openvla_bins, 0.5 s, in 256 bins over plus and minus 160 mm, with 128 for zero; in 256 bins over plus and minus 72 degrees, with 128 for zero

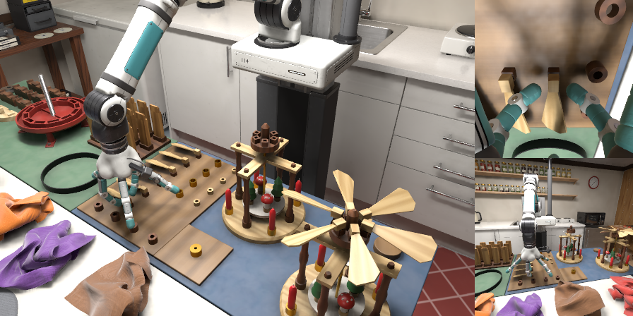R -277 99 969, 2 82 57, -100 2 1, 158, tips 0 -124 123, 112 -36 129, 13 18 147, -72 99 125, -22 -7 147. Base. Camera 1509, -2 -82 -57

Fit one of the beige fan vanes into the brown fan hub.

128 131 130 128 128 128 254 128 128 128 128 128 128 124 122 128 128 128 128 134 130 128 128 128 128
